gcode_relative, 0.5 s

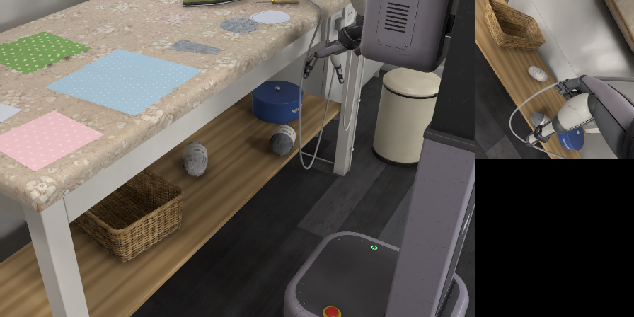R 308 -213 393, 2 1 -100, 97 24 2, 81, tips 13 -10 103, 18 89 104, 3 90 105, -11 90 102. Camera -253 1091 1060, 45 -70 -56, -84 -54 0

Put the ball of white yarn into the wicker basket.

G91 G1 X7.7 Y37.9 Z-5.9 A0.5 B-0.9 C9.9 S80.6
